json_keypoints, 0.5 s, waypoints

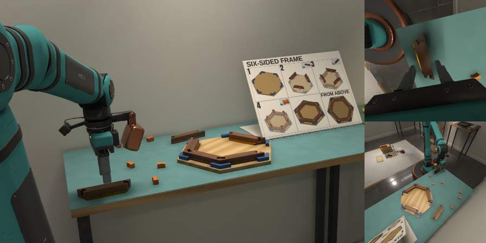R 430 -61 55, 0 -1 -100, 97 25 0, 50. Camera -580 -197 455, 96 -7 -26, -9 -99 -6
{"arm": {"points": [429.7, -60.3, 174.6, 396.1, -69.5, 54.6, 463.8, -52.3, 54.6]}}

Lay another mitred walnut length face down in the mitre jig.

{"arm": {"points": [428.2, -58.8, 143.9, 394.5, -67.6, 23.9, 462.0, -49.5, 24.0]}}
